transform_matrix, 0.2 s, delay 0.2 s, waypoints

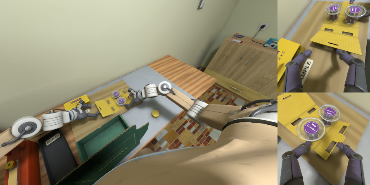R 492 -125 29, 50 47 -73, 75 -65 10, 72, tips 0 -44 146, 0 44 147. L 501 110 48, 47 -53 -71, -81 -58 -11, 69, tips 0 43 147, 0 -43 147. Base. Camera 88 -31 596, 59 -26 -76, -40 -91 0
right matrix: 0.424 0.753 0.504 0.492 0.599 -0.650 0.468 -0.125 0.679 0.103 -0.726 0.029; gripper: 0.072; thumb: 0.000 -0.044 0.146; index: 0.000 0.044 0.147
left matrix: 0.348 -0.808 0.475 0.501 -0.623 -0.578 -0.526 0.110 0.700 -0.113 -0.705 0.048; gripper: 0.069; thumb: 0.000 0.043 0.147; index: 0.000 -0.043 0.147
base: 0.000 0.000 0.000

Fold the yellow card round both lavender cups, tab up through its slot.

right matrix: 0.251 0.785 0.567 0.491 0.713 -0.545 0.440 -0.120 0.655 0.294 -0.697 0.027; gripper: 0.073; thumb: 0.000 -0.046 0.147; index: 0.000 0.045 0.147
left matrix: 0.355 -0.798 0.487 0.506 -0.613 -0.592 -0.523 0.091 0.706 -0.113 -0.699 0.082; gripper: 0.070; thumb: 0.000 0.043 0.146
